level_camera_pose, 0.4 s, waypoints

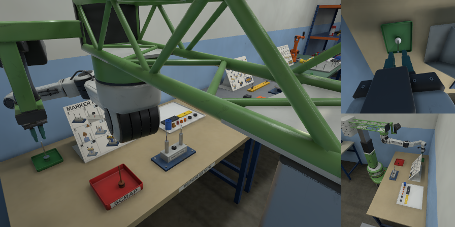R -635 540 811, 0 100 -1, 68 1 73, 22. Base. Camera 1484, 0 45 89, 100 0 0
R341635453500600499568501573022 B500500500

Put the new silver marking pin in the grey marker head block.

R341643453500600500568500573022
